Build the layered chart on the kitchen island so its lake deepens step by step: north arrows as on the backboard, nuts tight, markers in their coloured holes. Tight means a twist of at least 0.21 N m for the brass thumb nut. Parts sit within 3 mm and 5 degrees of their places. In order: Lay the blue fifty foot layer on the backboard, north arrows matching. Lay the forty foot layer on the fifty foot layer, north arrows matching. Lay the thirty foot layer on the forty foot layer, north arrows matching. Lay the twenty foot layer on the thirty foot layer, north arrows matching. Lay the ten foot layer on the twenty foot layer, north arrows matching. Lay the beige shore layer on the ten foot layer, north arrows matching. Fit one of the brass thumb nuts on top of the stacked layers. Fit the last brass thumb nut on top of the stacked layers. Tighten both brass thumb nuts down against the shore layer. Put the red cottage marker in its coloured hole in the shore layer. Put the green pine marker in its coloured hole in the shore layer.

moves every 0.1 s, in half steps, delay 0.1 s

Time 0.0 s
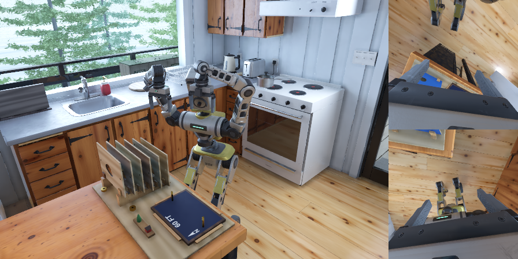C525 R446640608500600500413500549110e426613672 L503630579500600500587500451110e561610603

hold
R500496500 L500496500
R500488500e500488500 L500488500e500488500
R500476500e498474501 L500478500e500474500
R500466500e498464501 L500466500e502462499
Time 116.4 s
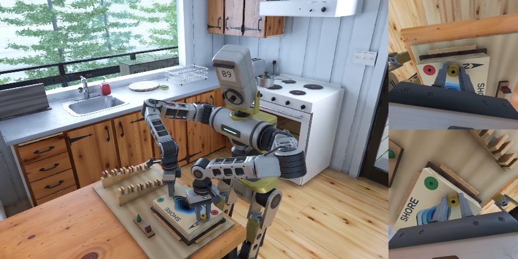C525 R467690489500600500511500599027e443617554 L500689449500600500403500476027e565616425

R500502500500610500500e508482494 L502500499500610500500
R500502500500610500500 L502500499502608499500
R500502500500610500500 L502500499502608499500e502504499
R500502500500610500500 L502500499500610500500
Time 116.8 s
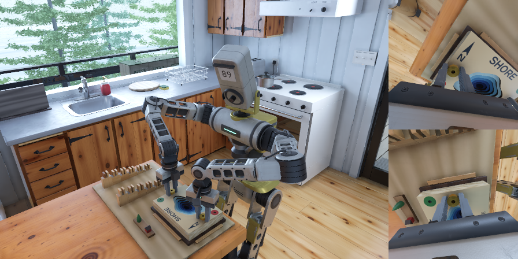C525 R467690489500600500580500560027e444613554 L500689449500600500416500555027e566619424

R500502500500608500500 L502500499500610500500
R500502500502608499500e510480493 L502500499500610500500
R500502500500610500500 L502500499500610500500
R500500500500610500500 L502500499500608500500
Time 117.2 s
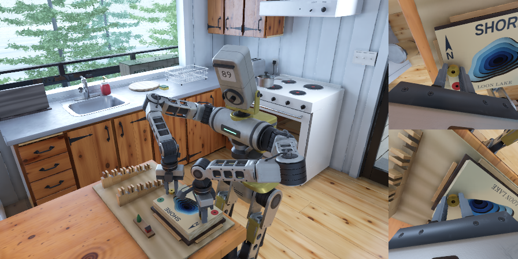C525 R468690489500600500598500482027e446610553 L500689449500600500484500599027e566620424

R499500498500610500500 L502500499500608500500e502504499
R500500500502610499500 L502500499502610499500
R500500500500608500500 L502500499502610499500
R500500500500608500500e520474491 L502500499500608500500
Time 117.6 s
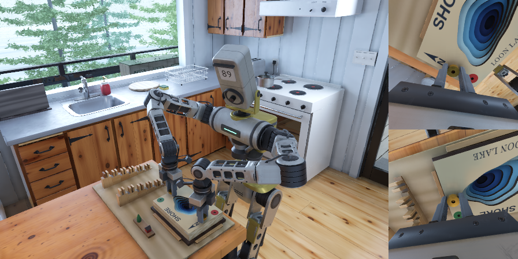C525 R468690489500600500553500415027e448605552 L500689449500600500561500579027e566622423

R500500500500610500500 L502500499500608500500e500504500
R500500500500610500500 L502500499500610500500
R500502500500608500500 L502500499500610500500
R498500501500608500500 L500500497500610500500
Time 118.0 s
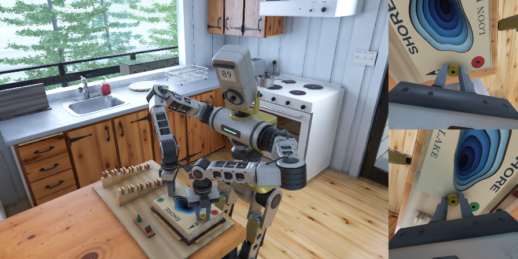C525 R468690489500600500474500403026e453600550 L500689449499600500600501509027e566623423

R498500501502602499500 L500500497500602500500e500500500
R498500501502564499500 L500500497500562500500
R498500501501522502511 L500500497500522500511
R498500501501504502500
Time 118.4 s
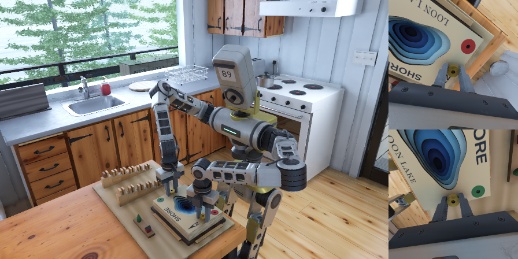C525 R468690489500600500419500441026e457595548 L500689449500600500583500445027e566624423

R500500500
hold
hold
hold
R500500500500454500500 L500500500500454500500
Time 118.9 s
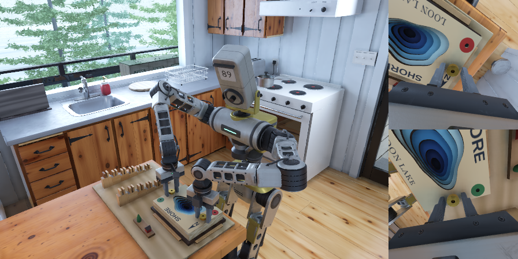C525 R467690489500600500418500443037e457595548 L500689449500600500582500443038e567624423

R500500500500408500500 L500500500500408500500
R500500500500392500500 L498500501500392500500
R500500500500390500500 L501500502500392500500e495492503
R500500500500390500500 L501500502500392500500
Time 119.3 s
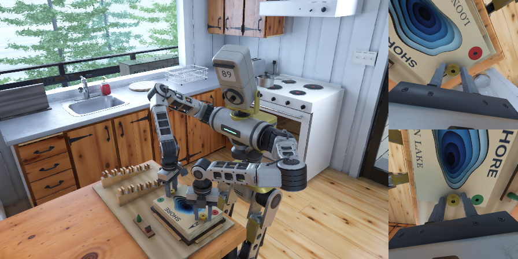C525 R467690489500600500460500409038e453599549 L500689449500600500600500494038e566624423

R500500500500392500500 L500498500500390500500
R500500500500392500500 L500500500500390500500e495490503
R500500500500392500500 L500500500500392500500
R500500500500390500500e489518505 L500500500500392500500
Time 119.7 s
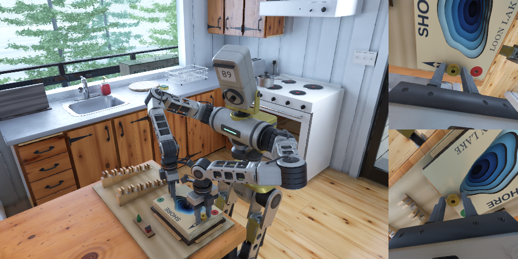C525 R468690489500600500540500408038e449605551 L500689449500600500572500569038e566622423

R500502500500390500500 L500500500499390498500
R500500500500392500500 L500500500500390500500
R498500501500392500500 L500500500500392500500e500488503
R500500500500390500500 L500500500500392500500
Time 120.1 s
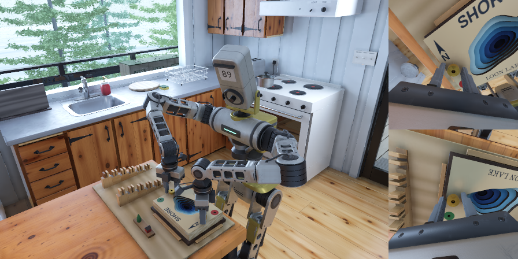C525 R467690489500600500594500466037e446609553 L500689449500600500499500600038e566621423

R500500500500390500500 L500498500500390500500
R500500500500392500500e494514502 L500500500500390500500
R500500500500392500500 L500500500499390498500
R500500500500390500500 L500500500499392498500
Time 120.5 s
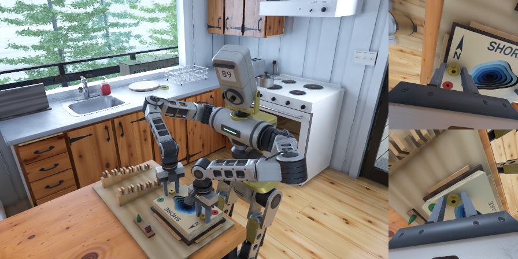C525 R467690489500600500589500546037e444613554 L500689449499600500426499567038e566619424

R500500500500390500500 L500500500500392500500e496486505
R500500500500392500500 L500500500500390500500
R500500500500392500500e497510500 L500500500500390500500
R500500500500390500500 L499500498500390500500
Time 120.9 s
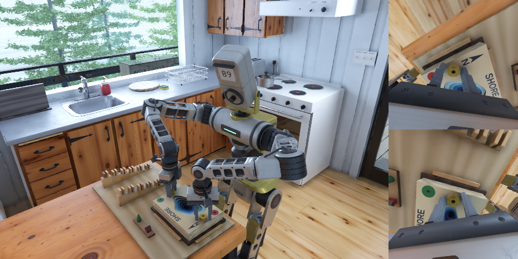C525 R467690489500600500526500596037e443617554 L500689449500600500400500492038e565616425

R500500500500398500500 L500500500500398500500
R500500500500436500500 L500500500500438500500
R500500500500478500462 L500500500500478500462
hold
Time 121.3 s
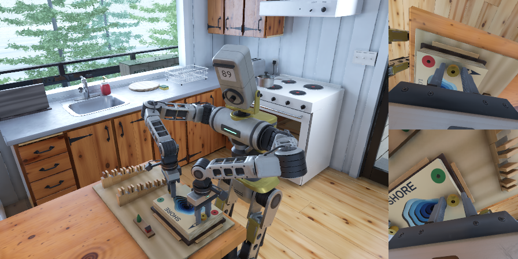C525 R467690489500600500460500591037e442619555 L500689449500600500428500431038e565615425

hold
R500500500
hold
hold
R500500500500546500500 L500500500500546500500
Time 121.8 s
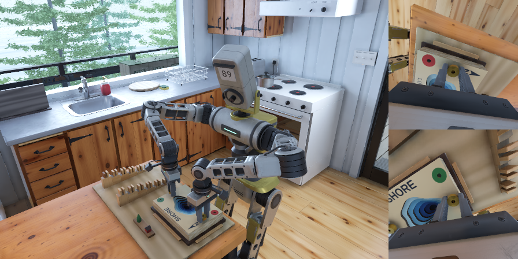C525 R467690489500600500459500591025e442620555 L500689449500600500429500430027e565615425

R500500500500590500500e505486497 L500500500500592500500e500504500
R500500500500608500500 L500500500500608500500
R500500500500610500500 L500500500500608500500
R500500500500608500500 L500500500500610500500
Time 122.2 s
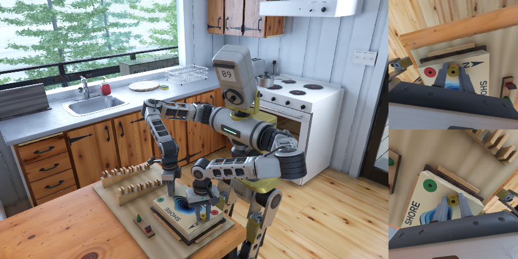C525 R467690489500600500521500598025e443617554 L500689449500600500401500486027e565616425

R500500500500608500500e506482498 L501500502500610500500
R500500500500610500500 L501500502500608500500
R500500500500610500500 L503500500500608500500e502504499
R500500500500610500500 L503500500500610500500
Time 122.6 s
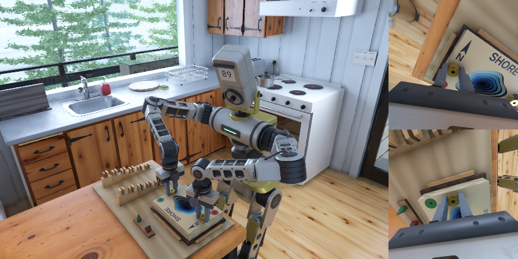C525 R467690489500600500586500551025e444614554 L499689449500600500422500563027e566619424

R500500500500610500500e509480496 L503500500500610500500
R500500500500608500500 L503500500502610499500
R500500500500608500500 L503500500502610499500
R500500500500610500500e511478495 L503500498500610500500e503504498
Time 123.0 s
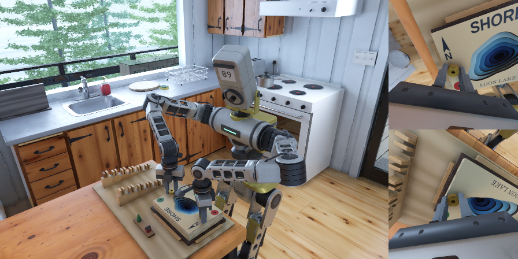C525 R468690489500600500596500472025e446610553 L499689449500600500494500600027e566620424

R500500500500610500500 L503500498500608500500
R500500500500610500500 L503500498500608500500
R500500500500610500500 L503500498500610500500
R500500500500608500500e517474493 L503500498499610498500
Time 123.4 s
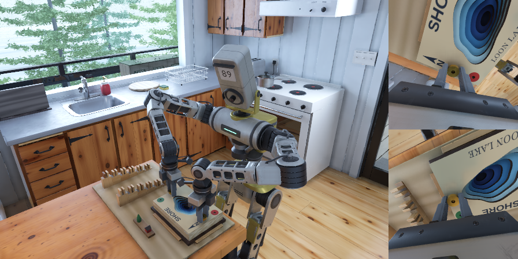C525 R468690489500600500544500410025e448606552 L500689449499600500569500573027e566622423

R500500500500608500500 L503500498499608498500
R500500500500610500500 L502500496500608500500e498502501
R500500500500610500500 L502500496500610500500
R500500500500608500500 L500500497500610500500
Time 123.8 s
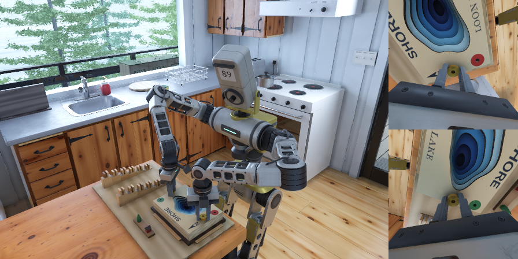C525 R468690489500600500464500407025e452601550 L500690449499600500600501499027e566624423

R500500500500602500500 L500500497500602500500
R500500500500564500500 L500500497500562500500
R500500500500522500513 L500500497500522500511
hold
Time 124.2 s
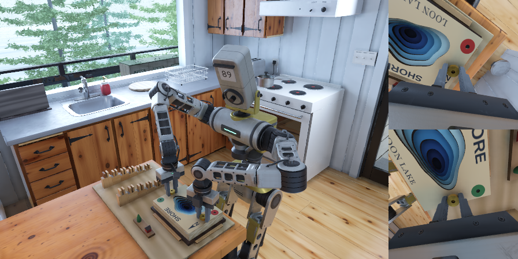C525 R468690489500600500419500442025e456596548 L500690449500600500583500444031e566625423

hold
hold
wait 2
R500500500500454500500 L500498500500454500500e495488503
R500500500500410500500 L500498500499408498500
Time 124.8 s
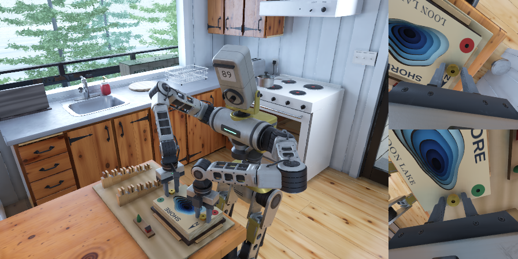C525 R468690489500600500419500442038e456596548 L500690449500600500582501443038e567625423

R498500501500392500500 L500500500499392498500
R498500501500392500500e481522508 L500502500500392500500
R500500500500392500500 L500500500498392501500
R502500499500390500500 L500500500498390501500
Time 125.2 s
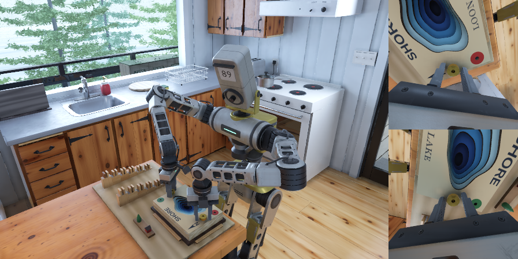C525 R467690489500600500479500402038e452601550 L500689449500600500599500514038e566623423

R500500500500390500500 L500500500500390500500e500490503
R500500500500392500500 L500500500500390500500
R500500500500392500500 L500498500500392500500
R500500500500390500500e489516505 L500500500500392500500
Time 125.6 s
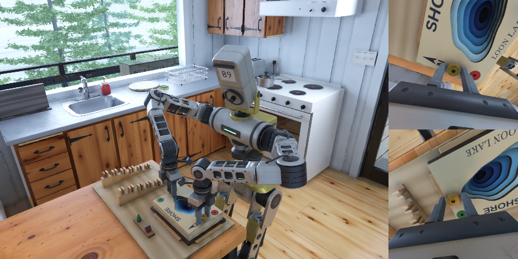C525 R467690489500600500557500418038e448607552 L500689449500600500557500582038e566622423

R500500500500390500500 L500500500500390500500
R500500500500392500500 L500500500500390500500e500488503
R500502500500392500500 L500500500500392500500
R500500500499390498500 L500500500500392500500
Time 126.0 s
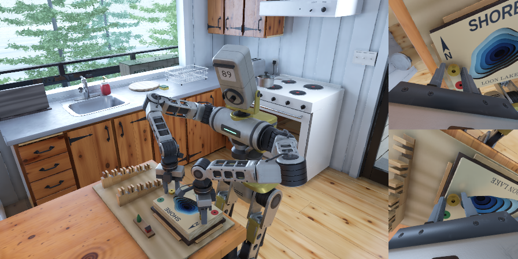C525 R468690489500600500599500486038e446611553 L500689449500600500478500598038e566620424

R500500500500390500500e493512505 L500500500500390500500
R500500500500392500500 L500500500499390498500
R500500500500392500500 L500500500499392498500e498484504
R500500500500390500500 L500500500500392500500
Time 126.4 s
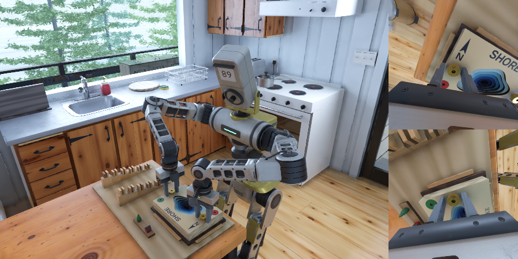C525 R468690489500600500577500563038e444614554 L500689449500600500414500551038e566619424

R500500500500390500500 L500500500500390500500
R500500500500392500500e496514501 L500500500500390500500
R500500500500392500500 L500498500500390500500
R500500500500398500500 L500500500500398500500
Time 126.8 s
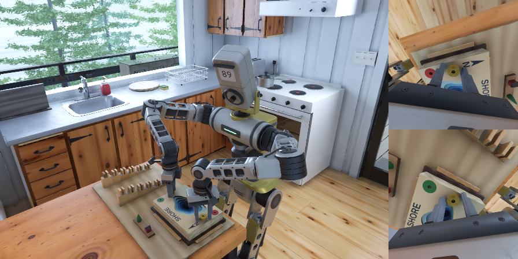C525 R467690489500600500506500600038e443618554 L500689449500600500404500471038e565616425

R500500500500436500500 L500500500500436500500
R500500500500478500462 L500500500500478500462
R500500500
R500500500500500500500
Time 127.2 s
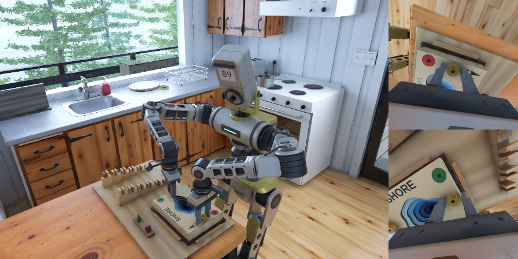C525 R467690489500600500458500591031e442620555 L500689449500600500429500429027e566615425

hold
hold
hold
R500500500500546500500e503488498 L500500500500546500500e498498501
R500500500500592500500 L500500500500592500500
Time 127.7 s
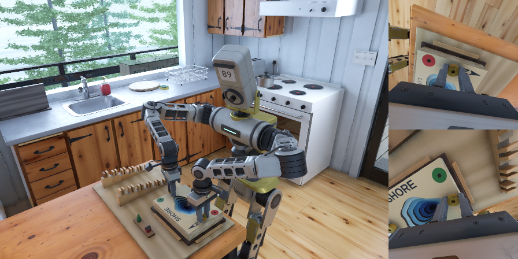C525 R467690489500600500462500593026e442620555 L500689449499600500426500433025e566615425

R500500500500608500500 L500500500500608500500
R500500500500608500500 L500500500500608500500
R500500500500608500500e506482498 L500500500500608500500
R500500500500610500500 L501500502500610500500
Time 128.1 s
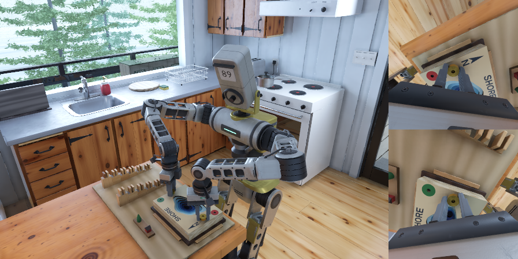C525 R467690489500600500540500591026e443617554 L500689449500600500400500507025e566617424

R500500500500610500500 L501500502500610500500e502504499
R500500500500610500500 L503500500500610500500
R500500500500610500500e509480496 L503500500500610500500
R500500500500608500500 L503500500500608500500
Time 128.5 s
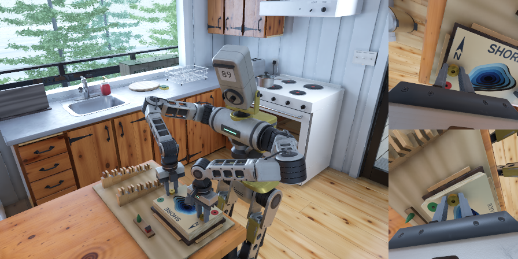C525 R468690489500600500595500532026e444614554 L500689449500600500437500578025e566619424

R500500500500608500500 L503500500500608500500
R500500500500610500500 L503500500500610500500e503504498
R500500500500610500500 L502500499502610499500
R500500500500610500500 L502500499502610499500
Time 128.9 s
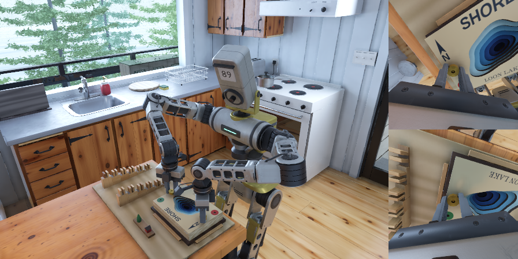C525 R468690489500600500588500453026e446610553 L499689449500600500514500599025e566621424

R500500500500610500500e514476495 L502500499500608500500
R500500500500608500500 L502500499500608500500
R500500500500608500500 L503500498500610500500e500504500
R500500500500610500500 L502500499500610500500
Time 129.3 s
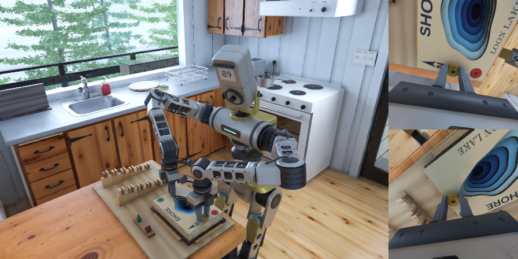C525 R468690489500600500526500403026e449605551 L500689449500600500582500557025e566623423

R500500500500610500500 L500500497502610499500
R498500501500608500500e523472491 L500500497502610499500
R500500500500608500500 L500500497500608500500e502504499
R498500501501602502500 L500500497500600500500
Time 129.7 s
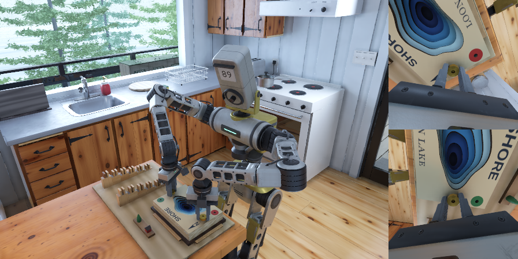C525 R468690489500600500447500415026e453600550 L500689449500600500598500478025e566624423

R498500501501564502500 L500500497500564500500
R498500501500524500512 L500500497500524500513
R498500501500504500500
hold
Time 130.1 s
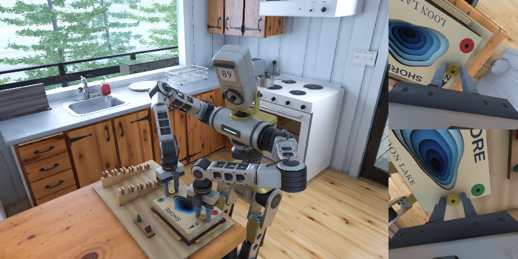C525 R467690489500600500418500443038e456596548 L500689449500600500582500443038e566625423

hold
hold
hold
R502500499500454500500 L500500500500454500500
R502500499500408500500 L500500500500408500500e497492502
